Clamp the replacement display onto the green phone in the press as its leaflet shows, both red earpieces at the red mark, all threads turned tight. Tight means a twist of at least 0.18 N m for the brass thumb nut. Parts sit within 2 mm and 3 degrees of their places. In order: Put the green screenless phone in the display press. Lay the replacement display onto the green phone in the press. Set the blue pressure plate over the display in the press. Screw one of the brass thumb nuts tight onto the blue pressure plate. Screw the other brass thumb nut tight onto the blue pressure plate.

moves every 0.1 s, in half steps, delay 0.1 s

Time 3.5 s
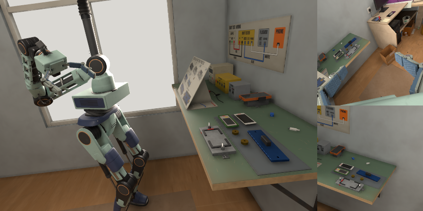C521 R421533410574555461445516418138e330558482

hold
B503499505
B511497518
B522495535
B532493550
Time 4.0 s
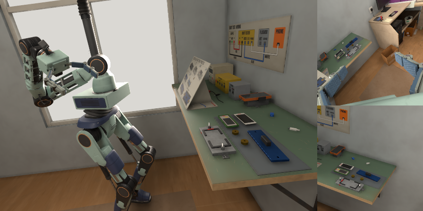C521 R430533409576555465450516415138e335558475

B539492559
B542492565
B540492563
B536492557
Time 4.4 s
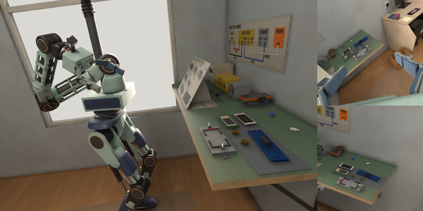C521 R463533407581555480467516407138e356558454

B529494545
B519496531
B508498514
hold
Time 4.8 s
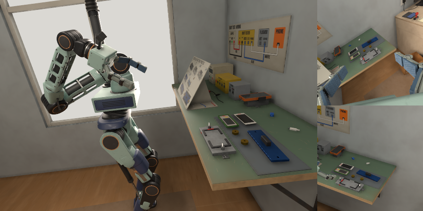C521 R480533408582556488476516404138e369558444

hold
hold
hold
hold
R523498491e494474491
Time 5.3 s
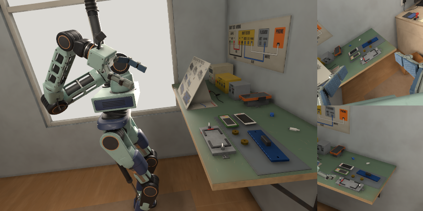C521 R479533408582555488476516404138e369558445

R547498483500502502494e489442480
R570500476503508503500e491410467
R587502475503514505488e505398450
R592510481506520507500
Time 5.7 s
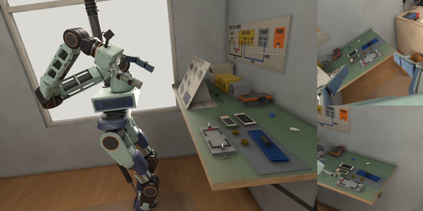C521 R491533404581557486472517405131e368540437

R594518491506524509487
R591524504506528509500e555396432
R585528514507530511485e571398431
R577532522509532512500
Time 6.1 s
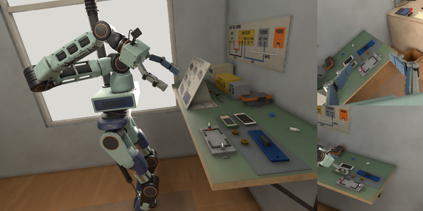C521 R511537403572565475454519413112e380518421

R572536527509534512484
R565538533509534512500
R559538534509532512484e629420455
R555538537507532513500e639430463
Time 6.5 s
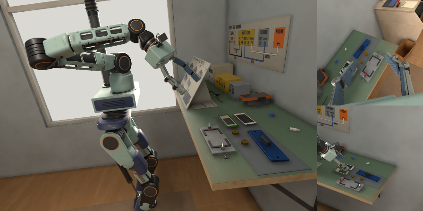C521 R527545408557573464432519429091e406496409

R551538538507532515484e646438476
R550540540509532514500
R548542542509532512492
R547542545509532512500
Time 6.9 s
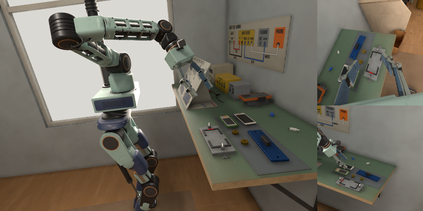C521 R538554417539581457415515450069e438485406

R547542547509532514500
R552546550509532514500e641506518
R555548551509530512500e632520522
R555552553508528510500e625530527
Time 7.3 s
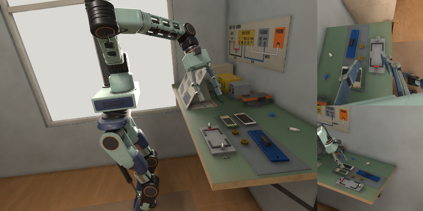C521 R550564427520587455404508473069e469485410

R555554553508526510500e614536532
R557554553508522508500e604544536
R559556552505516505500
R556558549503510503500
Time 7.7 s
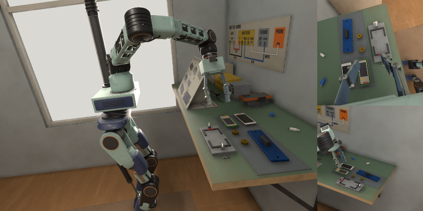C521 R562576439504591458400501493069e493494418

R550554540502504502500
R539542526
R525530513
R512516506
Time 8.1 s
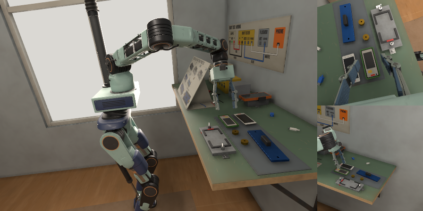C521 R572587446501591459400499496069e504501424

R504504501500500498500
hold
hold
R498522498e501518494
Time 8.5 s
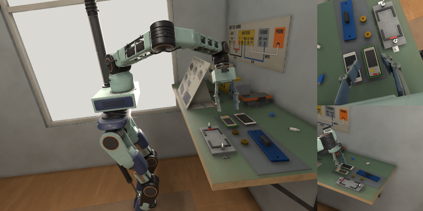C521 R573588446501591459400500496069e504501425

R498542500
R500548500
R502540502
R500534500
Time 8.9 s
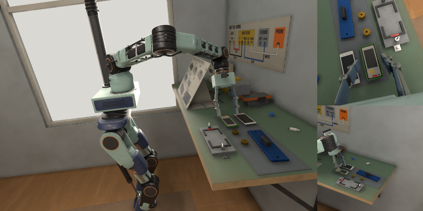C521 R573596446501591459400500496069e506506424

R500524500
R500514500
hold
hold
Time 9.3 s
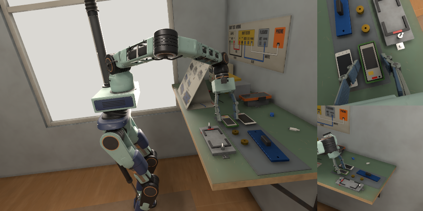C521 R573601446502591459400500496069e506508424

R500500500502500500484
hold
hold
hold
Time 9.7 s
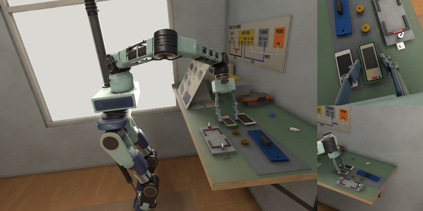C521 R573601446502591460400500496058e506508424

hold
hold
R498478500
R495456495e488480494
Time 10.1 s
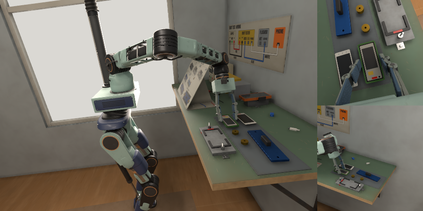C521 R573599446502591460400500496058e506507424

R482444475e469470480
R468446450e452464468
R454466430e437470457
R444490422e430482454
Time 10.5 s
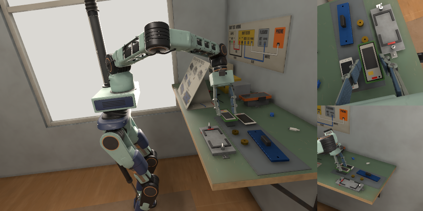C521 R566588437502592460400501496058e495500417

R440500415e424488453
R443500418e425490459
R446504422e429494465
R454512430
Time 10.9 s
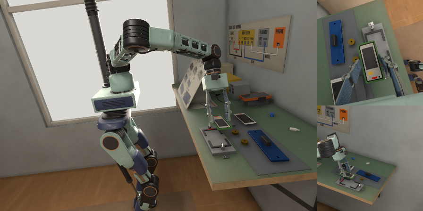C521 R553589419502592460400501496058e478498408

R466522450
R482532473498500500500
R492532490
R498526498
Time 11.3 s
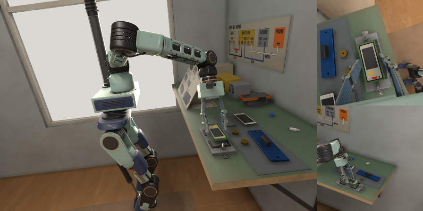C521 R548595411502591459400500496058e473500405

R500514500
R500504500
R500500500
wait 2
R500500500
R498502500
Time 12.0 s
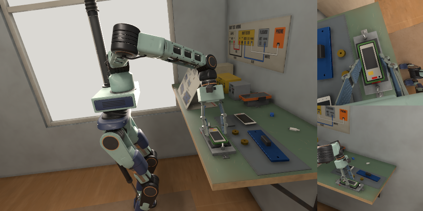C521 R548597411502591459400500496058e474501405

R498504500
R500504500
R500504500
R500504500
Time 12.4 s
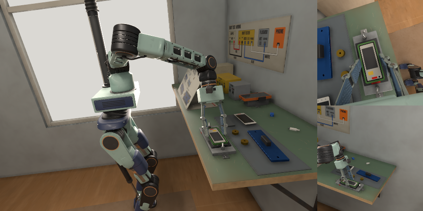C521 R548598411502591459400500496058e474501405

R500504500
R500504500
R500504500
R500504500
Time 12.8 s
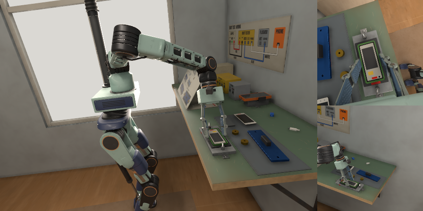C521 R548599411502591459400500496058e474502405

R500504500
hold
R500502500e497508497
hold
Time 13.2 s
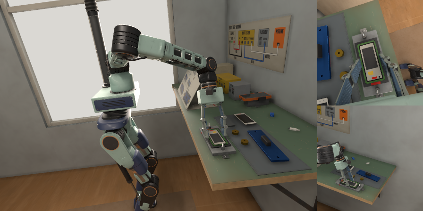C521 R548600411502591459400500496058e474503404

hold
R500500500500500500510
hold
hold
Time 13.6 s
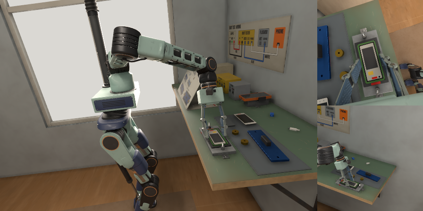C521 R548600411502591459400500496065e474503404

R500498500
hold
hold
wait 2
R508482507
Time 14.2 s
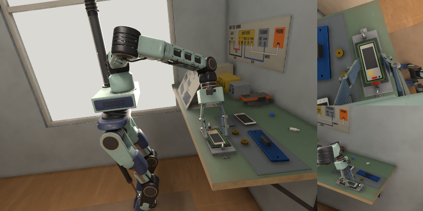C521 R548599411502591459400500496068e474503404

R520468516
R545472535506500501500
R569486552513500501500e554512521
R579496560519498502500e560528521
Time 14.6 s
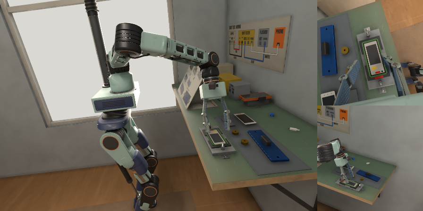C521 R555594417502593463400500496068e481502408

R580500564525498501500e556536520
R578500563529498500500e552538521
R580500564529498500500e555540527
R582500564529498500500
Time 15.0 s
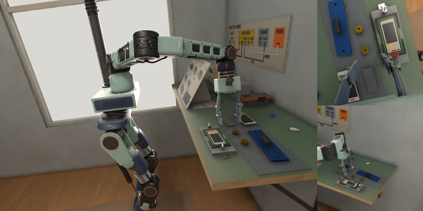C521 R573594431501598481400500495068e494510413

R579502562527498500500
R572502558518498500500
R560504548512498499500
R542510534
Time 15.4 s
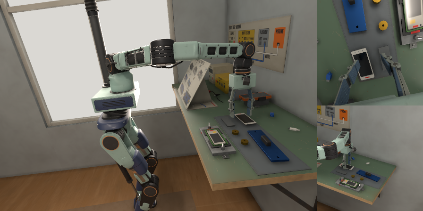C521 R590594444499600498400499493069e507516423

R527514519
R512510508
hold
hold
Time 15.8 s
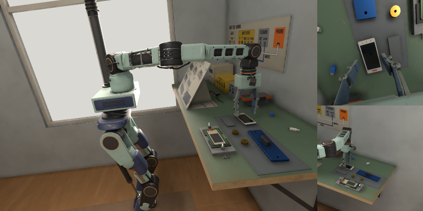C521 R595596448500600500400500493069e510518426

hold
hold
R498510498
R495520497
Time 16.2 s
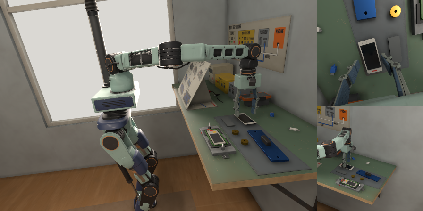C521 R595597447500600500400500493068e510518426

R496524499
R498520500
hold
R500504500
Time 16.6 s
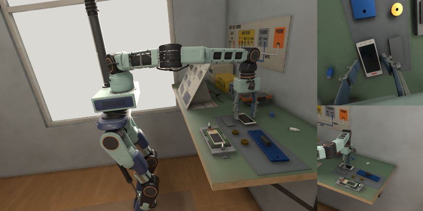C521 R594601447500600500400500493069e510520426

R500500500502500500480
hold
R500500498500500500500
hold
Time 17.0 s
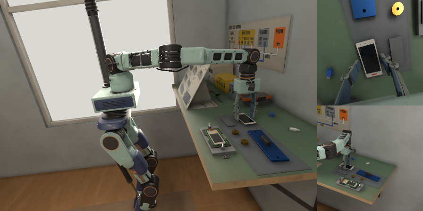C521 R594601447500600501400500493054e510520425

hold
hold
hold
hold
R500478500
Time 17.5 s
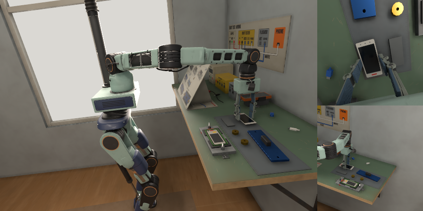C521 R594601447500600500400500493053e510520425

R495454495e492482493
R473442479
R450446458
R432466441
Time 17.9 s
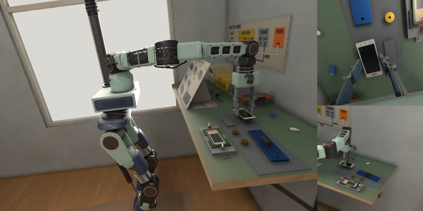C521 R588590442501600500400501493053e503514420

R422490433500502502500
R417500430e418496443
R415500431500502502500
R417500432
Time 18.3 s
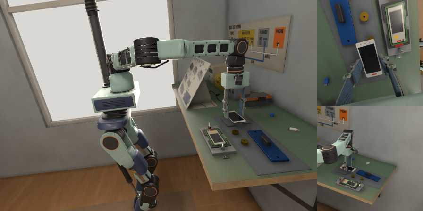C521 R570589428501600500400501494053e485512407

R417502432500502502500
R420504434e419498469
R427508440e423504474
R449522456e447512483
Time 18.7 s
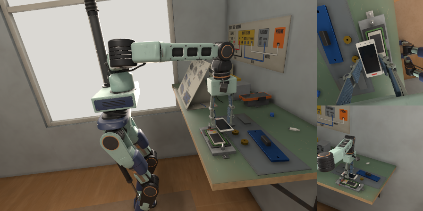C521 R552590414501600500400501495053e466511400

R470534474
R485534489
R495528497
R500516500
